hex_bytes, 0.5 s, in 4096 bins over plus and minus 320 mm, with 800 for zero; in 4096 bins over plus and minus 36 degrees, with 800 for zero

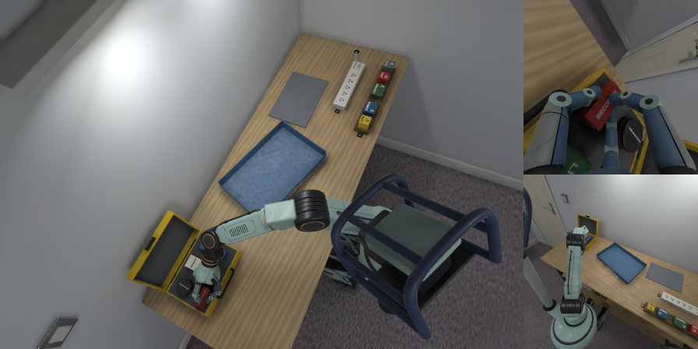R -382 1142 63, -34 60 -72, -93 -33 16, 19, tips 0 -24 147, 5 3 140, -19 13 146. Base. Camera 2085, -13 90 43, 99 14 0

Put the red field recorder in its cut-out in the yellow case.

81F80D7F0800800800D537FA7908288108098077B487D830800800800
